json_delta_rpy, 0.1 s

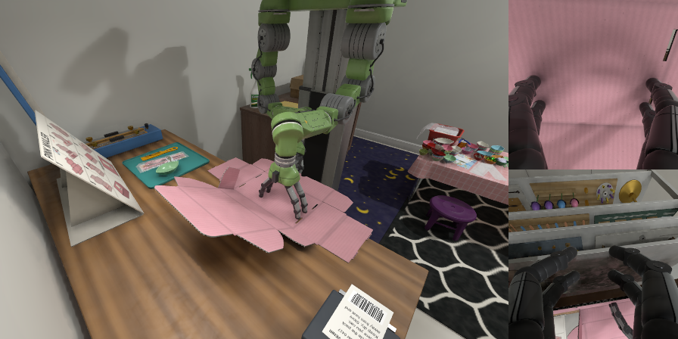R 330 86 747, 57 14 -81, -4 99 14, 39, tips 18 -28 147, 18 28 147, -18 28 147, -18 -27 147. L 524 214 794, -1 0 -100, -1 100 0, 126, tips 19 75 146, 18 -74 146, -18 -75 146, -18 74 146. Base. Camera 1000 551 1287, -60 -59 -54, -69 72 -1

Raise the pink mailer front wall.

{"right": {"position": {"x": 2.2, "y": 0.5, "z": 14.0}}, "left": {"middle": {"middle_x": 0.0, "middle_y": -0.1, "middle_z": 0.9}}}
